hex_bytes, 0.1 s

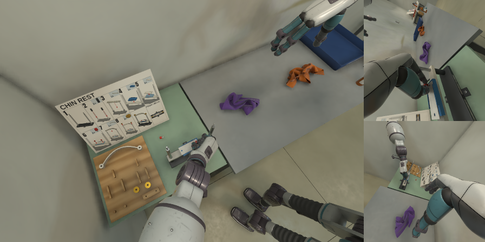R 376 402 447, 0 100 0, -98 0 -22, 119, tips 21 -14 152, 30 130 154, 6 130 155. L 60 715 211, -30 81 51, -79 9 -61, 0, tips 21 -41 153, 25 -69 156, 9 -54 84. Base. Camera 837, -2 91 40, 100 2 0

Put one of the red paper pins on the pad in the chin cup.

800800800800800800000800800800800800800800800800800800800800800800FFF800800800800800800800800800800800800
